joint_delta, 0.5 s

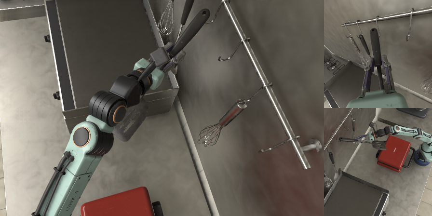R joints -12 37 -28 31 -7 38 20, 624 1 587, 96 -15 -25, -16 -99 0, 19. Camera 302 -80 1027, 41 9 -91, 47 -87 13

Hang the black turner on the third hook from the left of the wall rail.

R480487487558509459494481
